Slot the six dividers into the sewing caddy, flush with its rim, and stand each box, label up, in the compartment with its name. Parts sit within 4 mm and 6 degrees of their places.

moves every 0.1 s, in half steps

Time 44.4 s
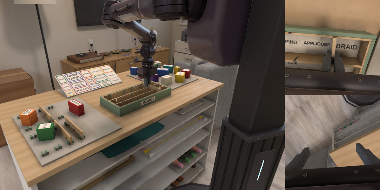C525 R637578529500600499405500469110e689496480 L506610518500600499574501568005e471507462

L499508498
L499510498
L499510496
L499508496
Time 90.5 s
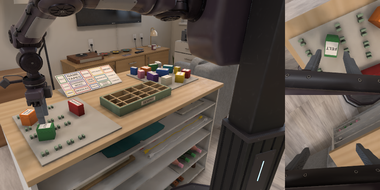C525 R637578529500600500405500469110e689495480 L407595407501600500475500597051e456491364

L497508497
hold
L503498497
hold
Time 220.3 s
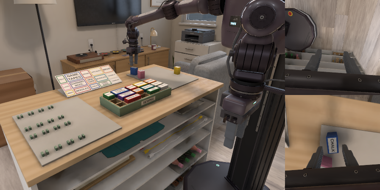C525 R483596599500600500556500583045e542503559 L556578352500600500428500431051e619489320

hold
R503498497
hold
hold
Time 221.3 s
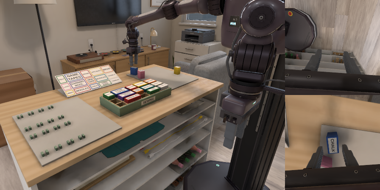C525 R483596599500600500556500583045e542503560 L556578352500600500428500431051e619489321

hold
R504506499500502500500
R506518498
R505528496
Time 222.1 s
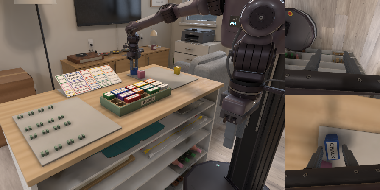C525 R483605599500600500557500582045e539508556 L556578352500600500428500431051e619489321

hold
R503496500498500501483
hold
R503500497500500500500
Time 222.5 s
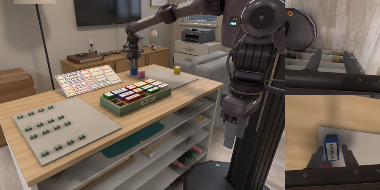C525 R483605599500600500557501582041e539509556 L556578352500600500428500431051e619489320

hold
hold
hold
R505498496500500500497
hold
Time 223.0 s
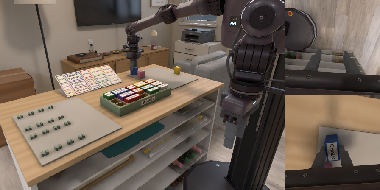C525 R483605599500600500557500582030e538509555 L556578352500600500428500431051e619489321

R503498497
hold
hold
R503488497
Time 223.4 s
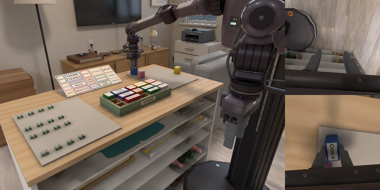C525 R483605599500600500557500582030e538509555 L556578352500600500428500431051e619489321

R505472496
R506446489501498502500
R509424476500492500500
R513418454500486500500
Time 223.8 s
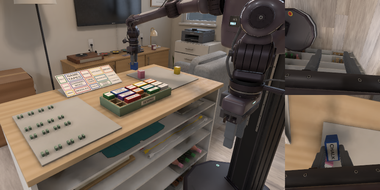C525 R484592596500600500554500584030e546501563 L556578352500600500428500431051e619489320

R513424433500478500500
R514440410500470500500
R516462388499464498500
R518482375499460498500
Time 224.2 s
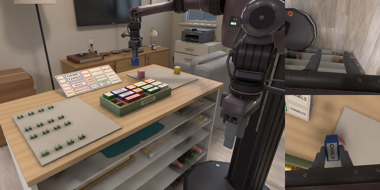C525 R487581575500600501532500595030e558496570 L556578352500600500428500431051e619489321

R519494374499458498500
R521498372499458498500
R521500372497458500500
R521498372498458501500
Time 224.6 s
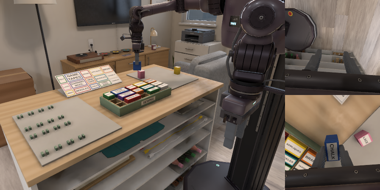C525 R491581547500600500500500600030e559495570 L556578352500600500428500431051e619489321

R521498372500458500500
R519500374499458498500
R518500375499458498500e446506472
R519498377500458500500e440504465
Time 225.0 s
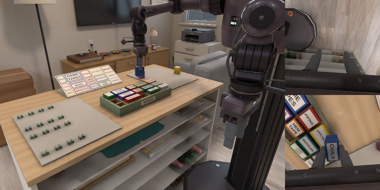C525 R495581519500600500468500595030e551497566 L556578352500600500428500431051e619488321

R519498374500458500500e436506458
R521500375499460498500e431502449
R519500379499460498500e427482439 Le496500501
R516512398500466500500e435474438
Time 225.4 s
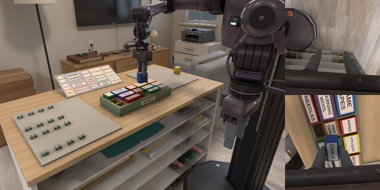C525 R499582492500600500441500581030e536496555 L556578352500600500428500431051e619489321

R514528419498474501500e446480441 Le496496501
R510534448498482501500e465494457
R506528476500490500500e478504474
R503518492e488504484
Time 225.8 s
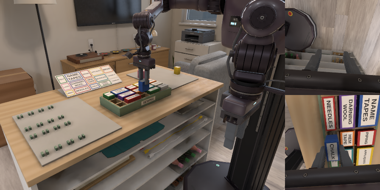C525 R501589482500600501432499573030e528494546 L556578352500600500428500431051e619488321

R502506499
hold
hold
hold
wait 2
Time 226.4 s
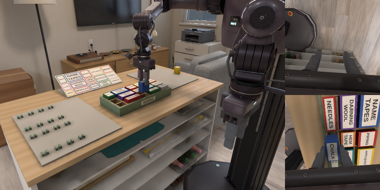C525 R500589482500600501432500573030e528494545 L556578352500600500428500431051e619488321

R501500504
R500500506
hold
hold
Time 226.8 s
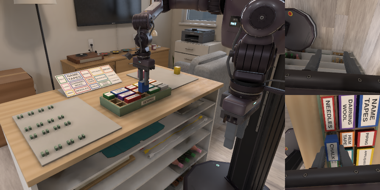C525 R500589483500600501432500573030e528494546 L556578352500600500428500431051e619488321

R503506500
R503514500498500501500
R503524500
R503528500
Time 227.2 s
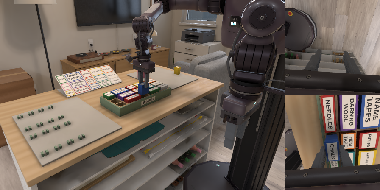C525 R500593483500600500432500573030e528495545 L556578352500600500428500431051e619488321

R503526500
R503522500
R503520500
R503518497
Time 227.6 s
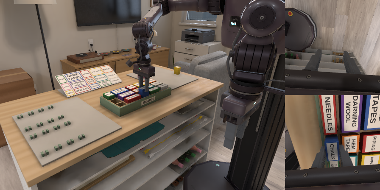C525 R500598483500600500432500573030e527497544 L556578352500600500428500431051e619488321

R503514497
R503510500
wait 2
R501498502
hold
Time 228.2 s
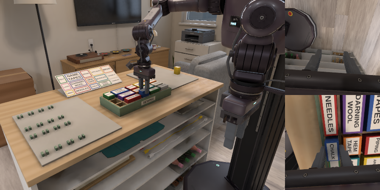C525 R501600482500600500432500573030e527498544 L556578352500600500428500431051e619488321

hold
R501500502499500498500
hold
R501502502
R503506500
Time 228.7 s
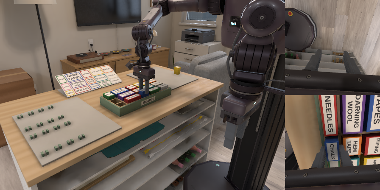C525 R500601482500600499432501573030e527499544 L556578352500600500428500431051e619488321

R503508500
R503508500
R501508502
R501508502
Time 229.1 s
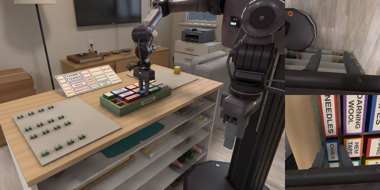C525 R501603482500600499432501573030e526499543 L556578352500600500428500431051e619488321

R501508502
R501506502
hold
R503500500
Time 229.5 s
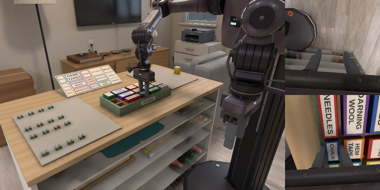C525 R501604483500600499432501573030e526500543 L556578352500600500428500431051e619488321

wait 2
R501500502500500500503
hold
R501498502
R501492502
R501482502
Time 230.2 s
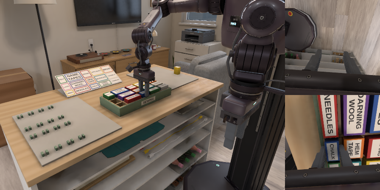C525 R501604483501600500432501573030e526500543 L556578352500600500428500431051e619488321

R501476502
R501470504
R502452517
R502440538500502500524
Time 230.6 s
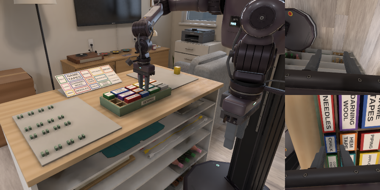C525 R500595485500600499432501573040e528497546 L556578352500600500428501431051e619488321

R500454569500506500500
R499478596500508500500
R497492617500510500500
R496498626500510500500
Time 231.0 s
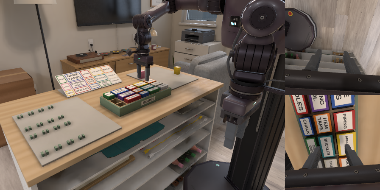C525 R499590507500600499437501578057e541495559 L556578352500600500428500431051e619488321

R496500629500512500500
R497500630503512500500
R497498630503510500500
R496498629500510500500
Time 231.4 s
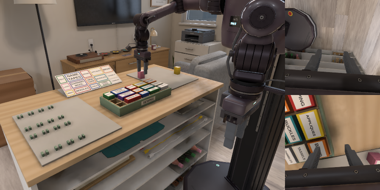C525 R498590536500600500444500583057e557496569 L556578352500600500428500431051e619488321

R496500629500512500500
R497500627501512502500
R498498625501510502500
R497500620501510502500
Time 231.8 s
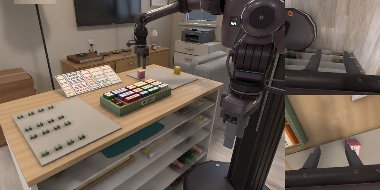C525 R497590564500600499451500587057e565496573 L556578352500600500428500431051e619488321

R499512602500510500500
R499524578502506499500
R498526547503504500500
R500520521
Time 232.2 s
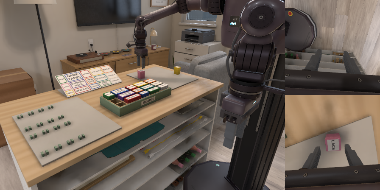C525 R496596579500600500455500589057e564496572 L556578352500600500428500431051e619488321

R502508506
hold
hold
hold
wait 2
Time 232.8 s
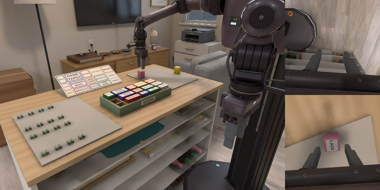C525 R496596580500600500455500589057e563496572 L556578352500600500428500431051e619488321

R503498497
R503498495
hold
hold
hold
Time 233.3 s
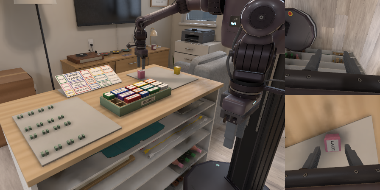C525 R496596579500600500455500589057e563496572 L556578352500600500428500431051e619488321

R504508502
R504520502
R503528500
R504532499
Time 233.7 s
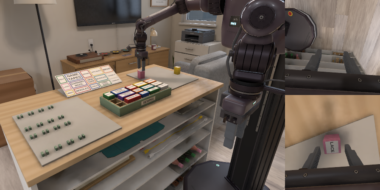C525 R496601580500600500455500590057e562496572 L556578352500600500428500431051e619488321

R503526497
R502516499
hold
hold
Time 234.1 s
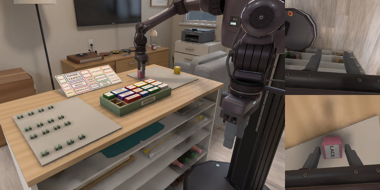C525 R496605580500600500455500589057e560497571 L556578352500600500428500431051e619488321

R504498499500498500482
hold
hold
R502498499
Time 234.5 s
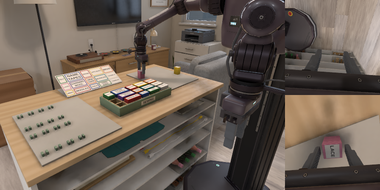C525 R497605580500600500455500589056e560497571 L556578352500600500428500431051e619488321

hold
R502498499
hold
hold
R502488499
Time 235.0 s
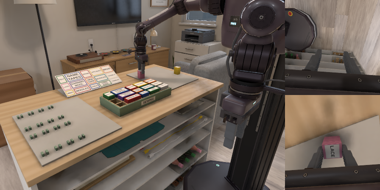C525 R497605580500600500454500589042e560497571 L556578352500600500428500431051e619488321

R503472497
R499446490
R497424479
R489414451500498500500
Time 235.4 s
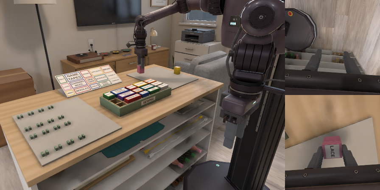C525 R496592576500600500454500589042e564496572 L556578352500600500428500431051e619488321

R482418425500494500500
R474442401500492500500
R470468388500492500500
R468484379500492500500
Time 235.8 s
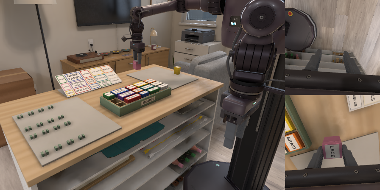C525 R489581554499600500449499586042e560495571 L556578352500600500428500431051e619488321

R470494378500492500500
R470498378499492498500
R470498378499492498500e425496457
R470498378500492500500
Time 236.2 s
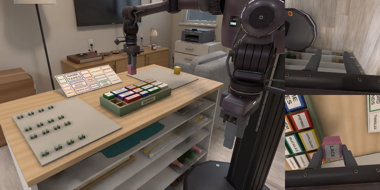C525 R482581527500600500444500583042e546496563 L556578352500600500428500431051e619488321

R467496377500492500500e422488438
R470500378500490500500e424474429
R470498378498490501500e426460416
R469496380500492500500e432466411
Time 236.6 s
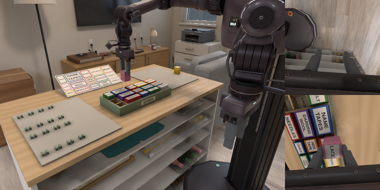C525 R475581500501600500438500579042e530490548 L556578352500600500428500431051e619488321

R468496382500492500500e436488399
R471500382500492500500e446492399
R473504388498492501500e456488395
R476516406498492501500
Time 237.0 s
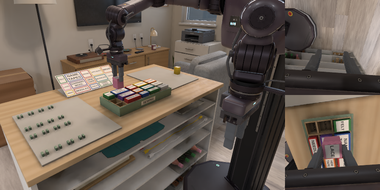C525 R468582474501600500434500575042e518487526 L556578352500600500428500431051e619488321

R483530429
R491534460500498500500
R495526483
R500514497
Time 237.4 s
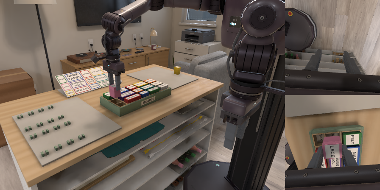C525 R466589466501600501433500574042e515491514 L556578352500600500428500431051e619488321

hold
hold
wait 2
R501498502
R501498504
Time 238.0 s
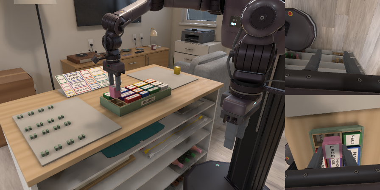C525 R466589466501600501433500574042e515491514 L556578352500600500428500431051e619488321

hold
hold
hold
R503506503
R501514504498498501500
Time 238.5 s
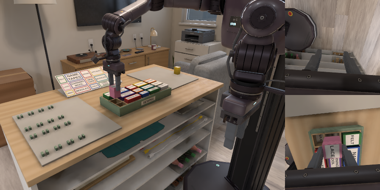C525 R466590466501600501433500574042e515491515 L556578352500600500428500431051e619488321

R501524504
R501530502
R503528500
R503522500
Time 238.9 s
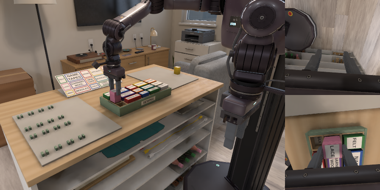C525 R466596467500600500432500573042e515494514 L556578352500600500428500431051e619488321

R503518500
R504518502
R504514502
R501508502
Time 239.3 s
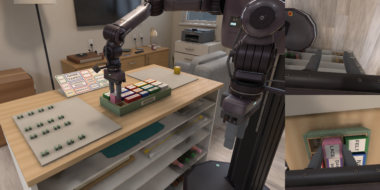C525 R466600466500600500432500573042e514497513 L556578352500600500428500431051e619488321

R501504502
hold
hold
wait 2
R503498500500502500500
